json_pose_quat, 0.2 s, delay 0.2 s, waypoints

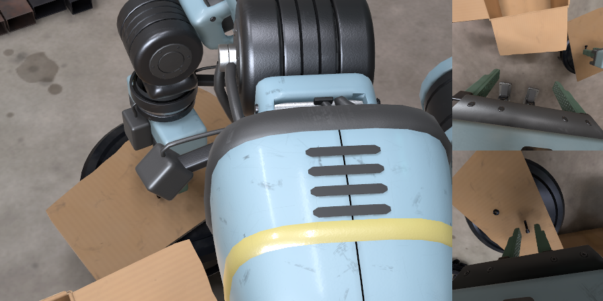R 452 -244 195, -1 0 -100, -38 92 1, 28. L 366 2 394, 0 0 -100, 0 -100 0, 110. Camera 430 312 889, -5 -64 -76, -100 6 1
{"right": {"position": [0.452, -0.244, 0.195], "rotation": [0.005, 0.195, -0.981, -0.002], "gripper": 0.028}, "left": {"position": [0.366, 0.002, 0.394], "rotation": [0.000, -1.000, 0.000, 0.000], "gripper": 0.110}}

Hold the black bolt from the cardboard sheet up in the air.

{"right": {"position": [0.453, -0.244, 0.190], "rotation": [0.004, 0.195, -0.981, -0.002]}}
